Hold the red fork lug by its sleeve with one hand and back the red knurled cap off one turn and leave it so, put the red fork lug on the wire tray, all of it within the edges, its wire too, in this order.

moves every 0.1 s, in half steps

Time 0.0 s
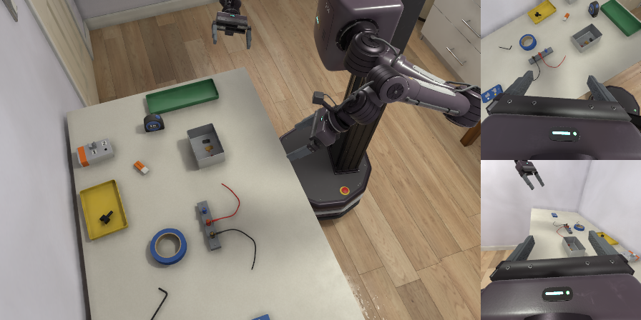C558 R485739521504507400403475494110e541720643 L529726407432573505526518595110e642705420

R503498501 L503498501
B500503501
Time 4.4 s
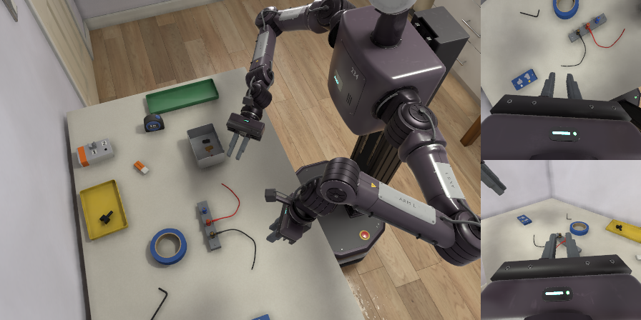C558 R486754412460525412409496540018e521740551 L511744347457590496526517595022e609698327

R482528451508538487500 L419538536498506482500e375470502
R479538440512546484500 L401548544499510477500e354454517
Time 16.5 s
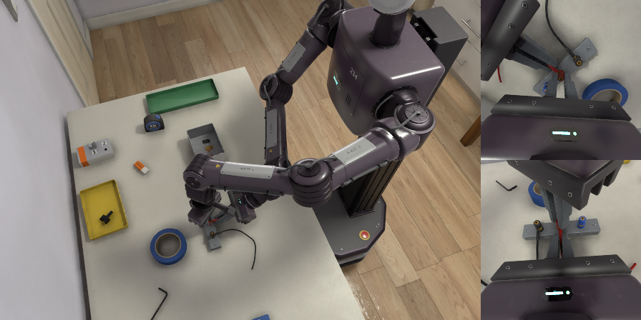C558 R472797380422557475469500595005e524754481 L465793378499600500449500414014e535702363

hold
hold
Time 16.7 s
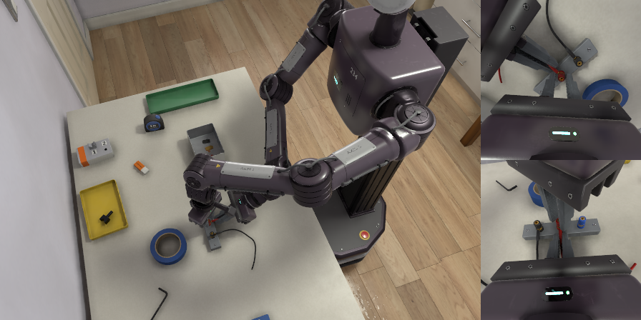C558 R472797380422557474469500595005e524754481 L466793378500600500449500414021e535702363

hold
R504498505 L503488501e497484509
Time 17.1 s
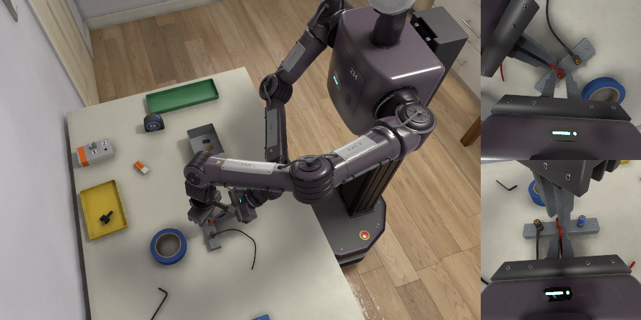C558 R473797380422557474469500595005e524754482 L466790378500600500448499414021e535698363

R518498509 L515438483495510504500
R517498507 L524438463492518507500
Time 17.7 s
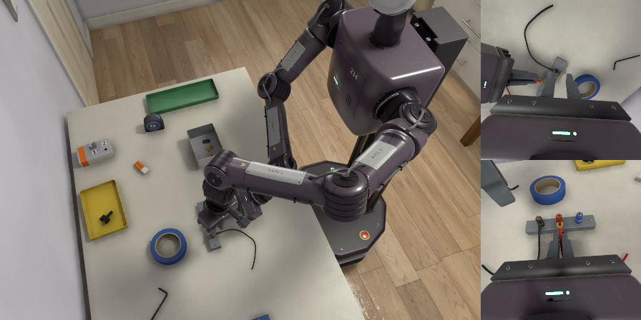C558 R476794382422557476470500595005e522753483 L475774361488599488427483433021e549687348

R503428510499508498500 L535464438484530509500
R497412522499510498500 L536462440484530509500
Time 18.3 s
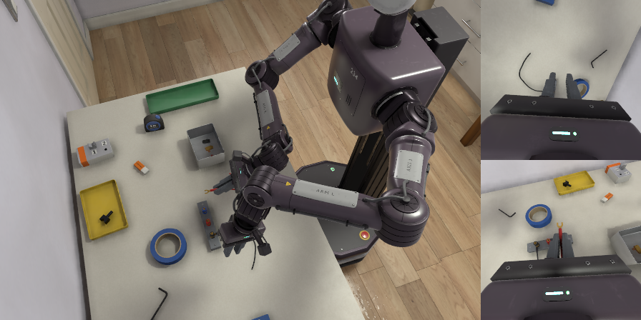C558 R472765393421560486483501599005e512744487 L487762340470593479412465467021e574683333

R468432577498518494500 L529470453488524508500
R465448587496518493500e480484542 L521476466490518507500
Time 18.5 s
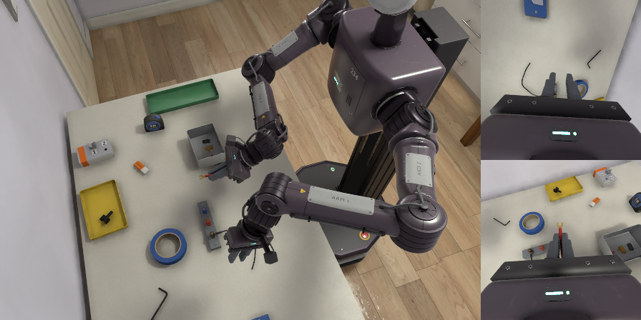C558 R468758402422562490490503599005e509742492 L490759335466591478411461476021e582684330

R465464593496518493500e484490549 L514484479493512504500
R463480600496520493500 L507490489
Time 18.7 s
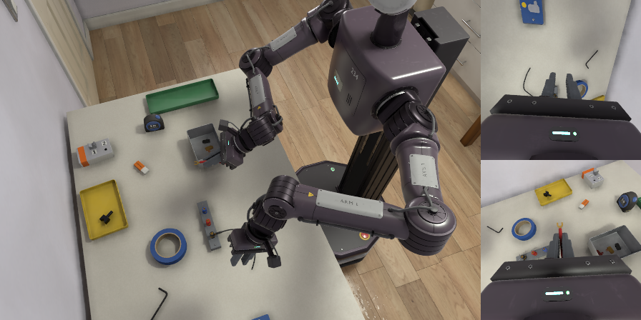C558 R464755412423564494496505600005e506740498 L491758333464591478411460480021e586685329

R461494603495520491500
R461500603495518491500
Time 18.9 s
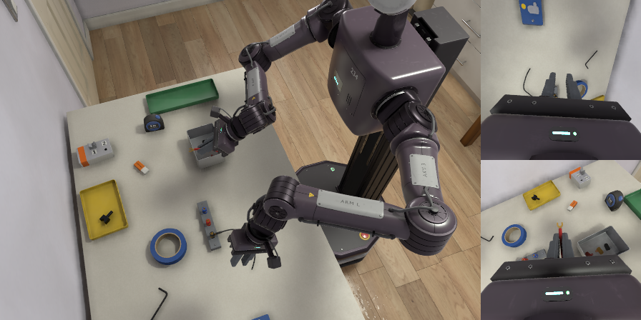C558 R459755423426567498504507600005e506742506 L490758333464591478411460480021e586685329

R463502600495518491500
R464500599495518491500e514516552
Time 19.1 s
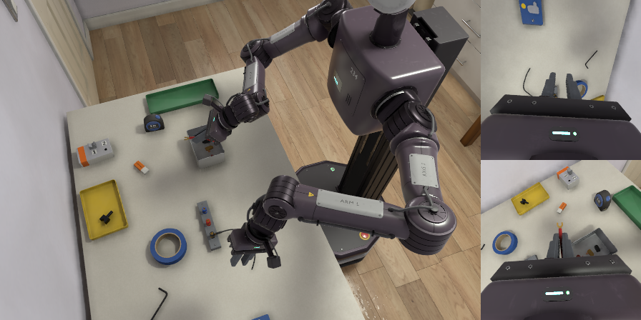C558 R455755434428570502511509599005e508744513 L491758333464591478411460480021e586685329

R464500599495518491500e517516547
R464500599495518491500e520518544
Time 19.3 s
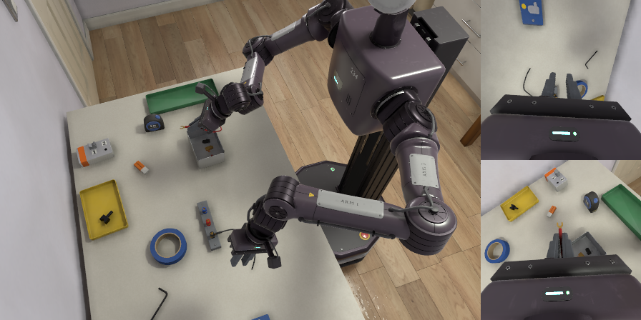C558 R451755445431572505518510598005e509745519 L491758333464591478411460480021e586685329

R465502601495518491500e524520536
R463500602495518491500e525520532
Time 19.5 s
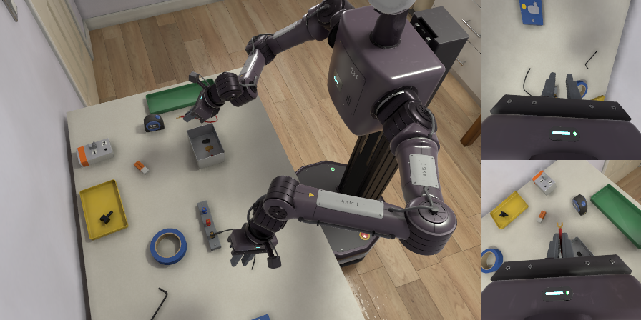C558 R447756456434575508524512596005e512748523 L491758333464591478411460480021e586685329

R463500600493518492500e530526522
R464500598493518492500e535532512
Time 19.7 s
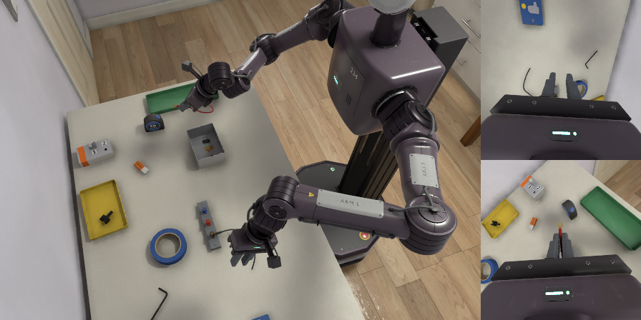C558 R442756466437577510531513594005e516750527 L491758333464591478411460480021e586685329

R466500599495518491500e533532506
R466500599495518491500e527526500
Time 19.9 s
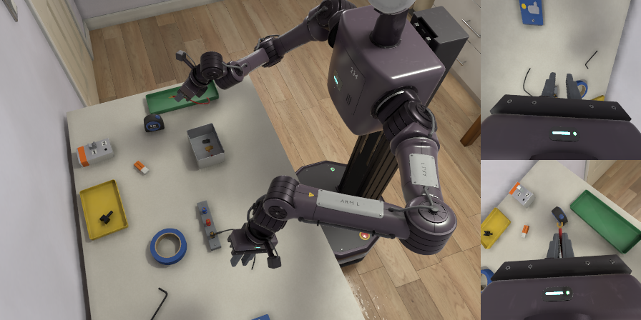C558 R438756477441580512538514591005e519754528 L491758333464591478411460480021e586685329

R464502599495518491500e521522493
R464502599495518491500e513516489
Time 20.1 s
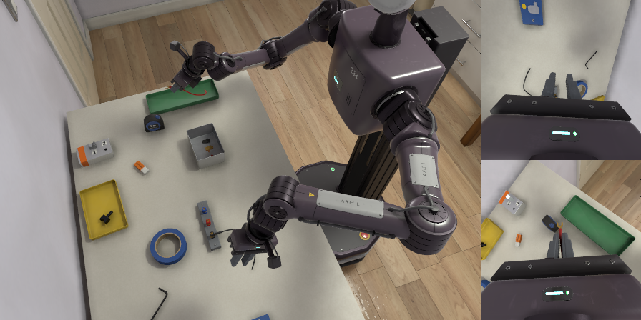C558 R434756488445582515545514588005e522757527 L491758333464591478411460480021e586685329

R466504597494518494500e508510487
R466512593494518494500e504508486
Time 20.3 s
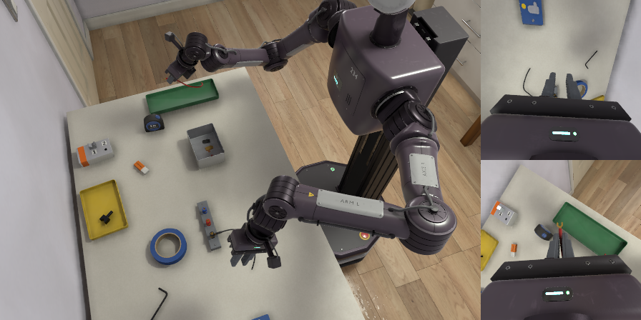C558 R429757499449584516551515585005e523758526 L491758333464591478411460480021e586685329

R469526587493516492500e503508482
R474534576491516492500
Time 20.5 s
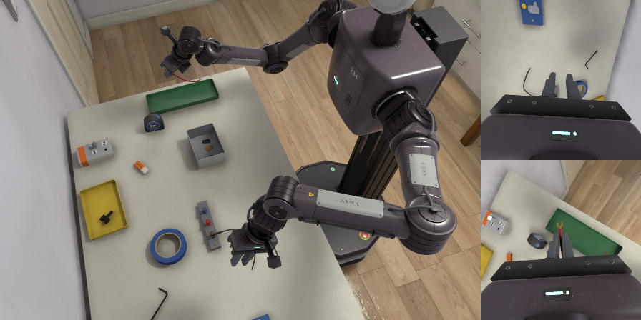C558 R426761508453587516557516581005e524759524 L491758333464591478411460480021e586685329

R478538564492514494500
R487532546495510497500
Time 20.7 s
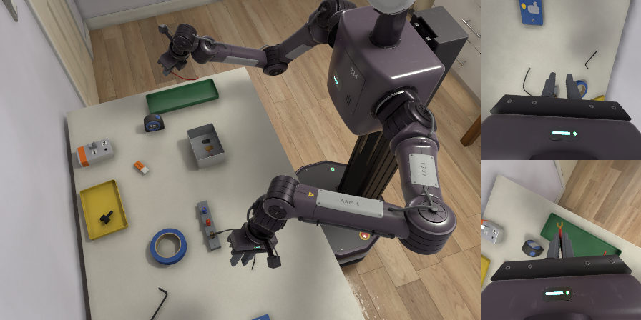C558 R423765514456588516561516578005e524759523 L490758333464591478411460480021e586685329

R494522527496506499500
R498510513
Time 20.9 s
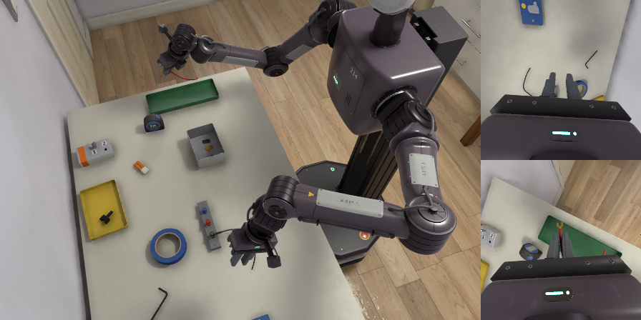C558 R423767516456589515562518576005e525760522 L491758333464591478411460480021e586685329

hold
hold
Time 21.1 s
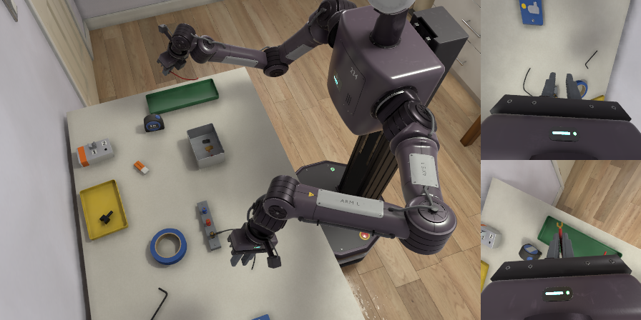C558 R423767516456588516562518576005e525760522 L491758333464591478411460480021e586685329

R504508501
R508522499
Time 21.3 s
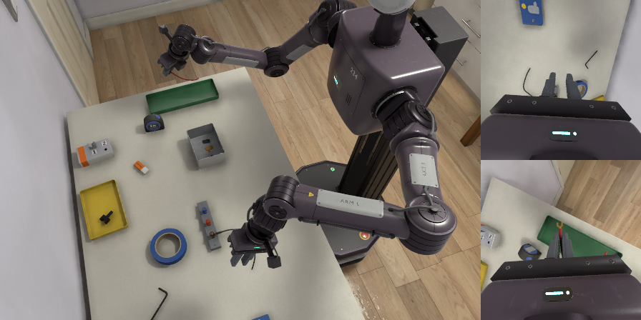C558 R423769516456588516562517576005e525761522 L491758333464591478411460480021e586685329

R512540498500498500500
R510554499
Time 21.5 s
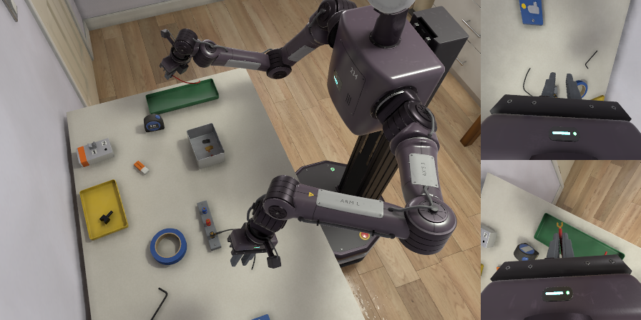C558 R424774516456588515562517577005e528762521 L491758333464591478411460480021e586685329

R504560499502498499500
R495560497502498499500
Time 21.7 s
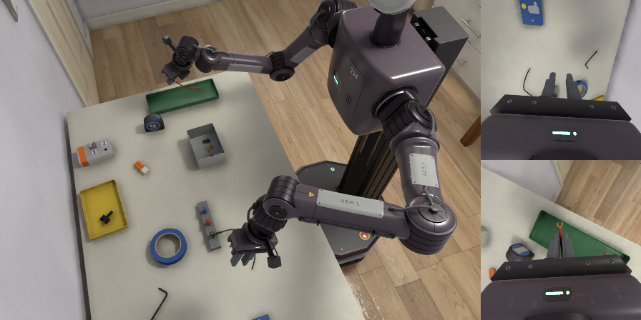C558 R424781516456588516561516577005e530764520 L491758333464591478411460480021e586685329

R483556493500496500500
R472550492498494501500
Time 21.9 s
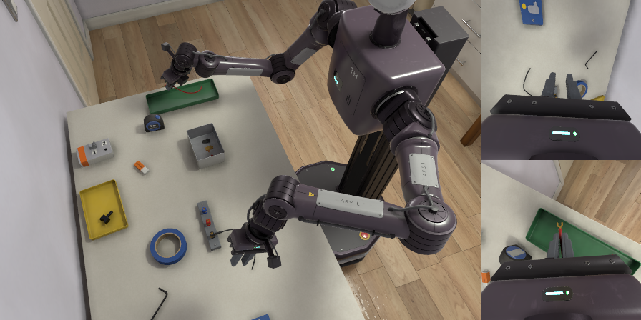C558 R421787515456589515560516578005e531765518 L491758333464591478411460480021e586685329

R472538490498494501500
R479530492500494500500
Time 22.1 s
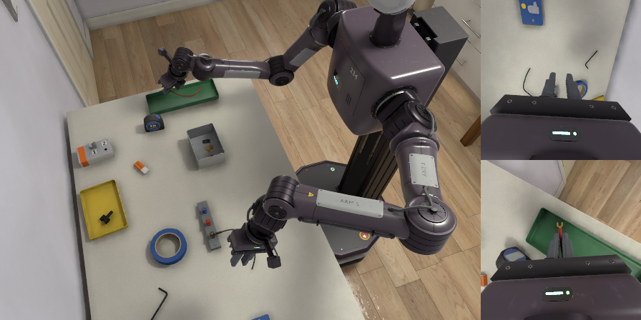C558 R418791514456589513558517580005e530764515 L490758333464591478411460480021e586685329

R484528495
R485526499501498502500e491494499
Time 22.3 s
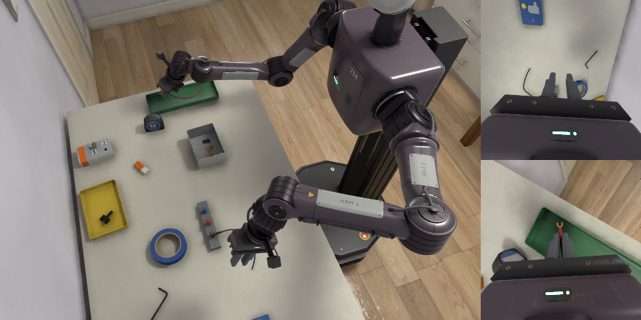C558 R416795513456589513557516580005e529764513 L491758333464591478411460480021e586685329

R491524499e495496504
R496522499498498501500e498498501
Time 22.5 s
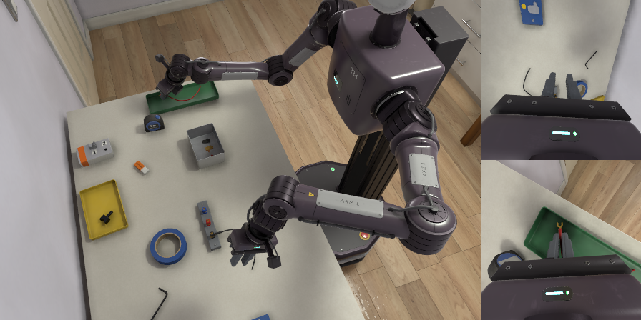C558 R415797513455589513557516581005e528764514 L491758333464591478411460480021e586685329

R500512500498498501500
R503502501
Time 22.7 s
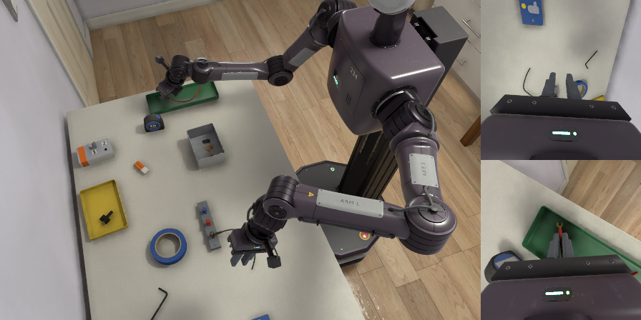C558 R415799513455589512556517581005e529764514 L491758333464591478411460480021e586685329

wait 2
R501498502500500500511
hold
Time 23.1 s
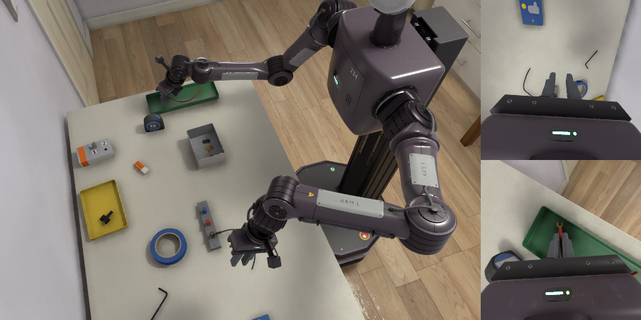C558 R415798513455589512556517581005e529764514 L491758333464591478411460480021e586685329

hold
hold
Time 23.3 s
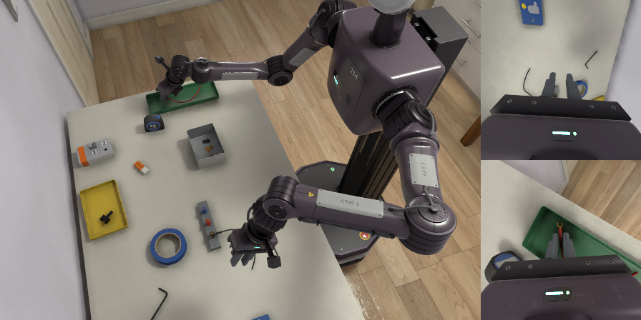C558 R415798513455589512556517581015e529764514 L491758333464591478411460480021e586685329

hold
hold
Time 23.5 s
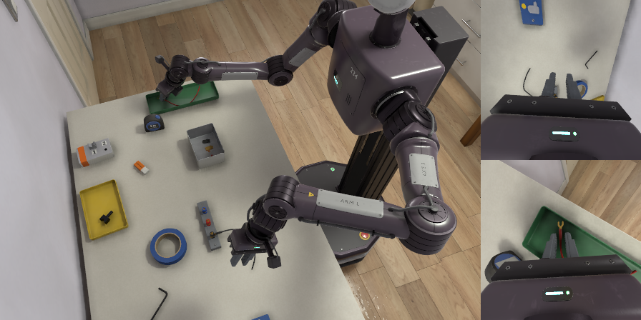C558 R415798513455589512556517581016e529764514 L491758333464591478411460480021e586685329

R503496501
R503488501
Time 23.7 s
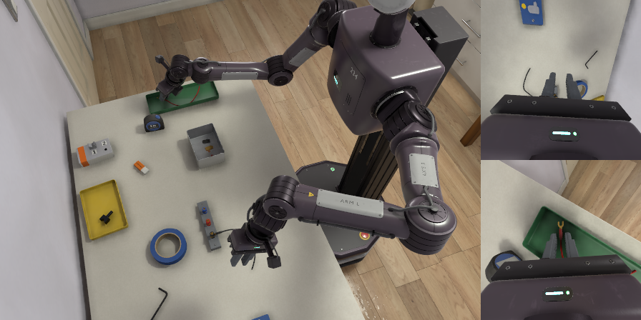C558 R415798513455589512556517581016e529764514 L491758333464591478411460480021e586685329

R503474501
R506452500
